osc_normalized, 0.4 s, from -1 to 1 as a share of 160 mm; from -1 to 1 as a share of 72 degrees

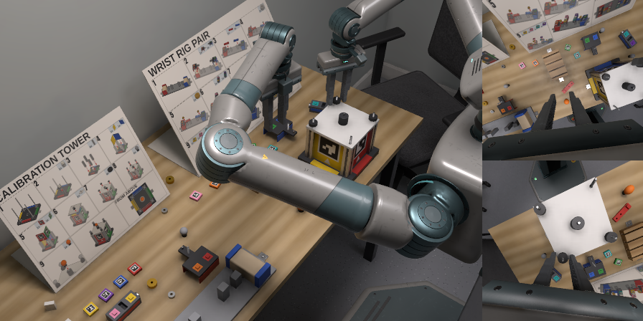R 521 -184 161, 0 0 -100, 54 84 0, 34. L 541 101 258, 0 0 -100, -24 -97 0, 34. Base. Camera -118 1027 1275, 45 -54 -71, -78 -62 -3

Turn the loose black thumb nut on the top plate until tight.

[-0.001, 0.001, 0.001, 0.003, 0.000, 0.672, 0.46, 0.000, 0.000, 0.000, 0.000, 0.000, 0.000, 0.47, 0.000, 0.000, 0.000]
